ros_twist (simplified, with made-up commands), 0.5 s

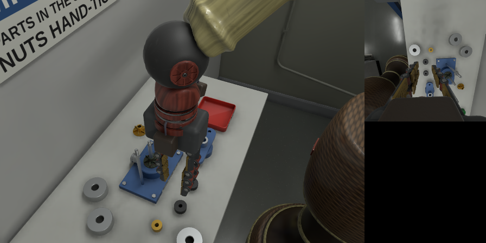R 409 453 190, 1 2 -100, 98 18 1, 38. Camera 229 692 670, 39 -56 -73, -82 -57 0

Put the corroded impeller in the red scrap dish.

twist: {linear: {x: 0.211, y: -0.116, z: -0.009}, angular: {x: 0.00, y: 0.00, z: 0.00}}
gripper: {position: 0.028}
